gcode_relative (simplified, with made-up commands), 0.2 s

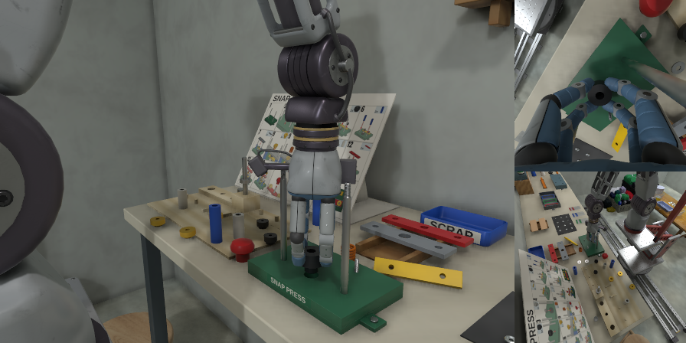R 667 24 876, -1 1 -100, 75 67 0, 13, tips 19 -15 146, 18 14 146, -18 9 146, -18 -10 146. Camera 325 -316 1104, 57 79 -22, 81 -59 -2

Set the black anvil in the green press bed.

G91 G1 X0.1 Y0.1 Z-4.9 A0.0 B0.0 C0.0 S0.0
